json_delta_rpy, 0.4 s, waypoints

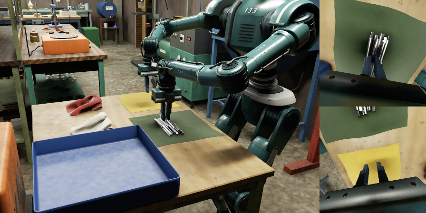R 398 -234 91, -1 0 -100, 100 1 -1, 24. L 417 -21 42, 1 0 -100, -100 2 -1, 10. Base. Camera 873 958 518, -37 -85 -37, -92 40 2

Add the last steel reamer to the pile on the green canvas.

{"right": {"position": {"x": -0.1, "y": 0.0, "z": -0.1}}, "left": {"position": {"x": 0.3, "y": -0.4, "z": -5.2}, "grip": 0.00}, "base": {"forward": -0.2, "left": 0.1, "turn_left": 0.0}}
